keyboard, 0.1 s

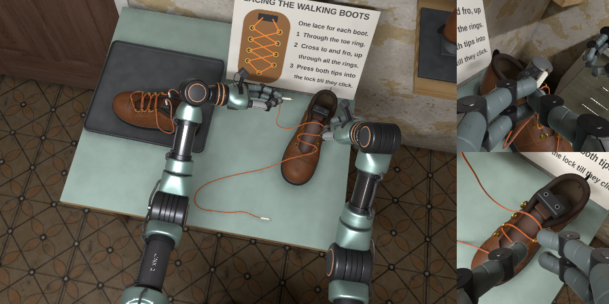R 288 1156 524, -22 84 49, 88 -5 47, 8, tips 0 -13 145, 12 12 147, -12 12 146. L 143 1167 610, 95 31 7, 21 -42 -89, 0, tips 0 3 146, 12 -5 147, -12 -4 147. Base. Camera 2144, 1 93 36, 100 -1 0

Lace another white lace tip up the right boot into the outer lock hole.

L> d4 f4 s2 k1 e2 j2 index 0 1 -1
